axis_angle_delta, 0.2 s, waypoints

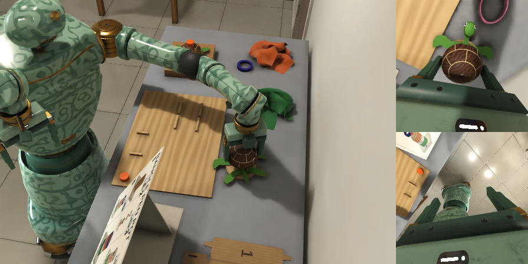R 431 -180 234, 0 0 -100, 0 -100 0, 110. L 705 299 70, -1 0 -100, 49 87 -1, 90. Base. Camera 1206 -338 1047, -50 45 -74, 68 74 0

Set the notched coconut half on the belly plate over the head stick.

right position: 0.0 0.0 0.0
left position: 0.0 0.0 -2.2; rotation: 0.71 -0.70 -0.01 0.5; gripper: 8.0
base: 0.0 0.0 0.0
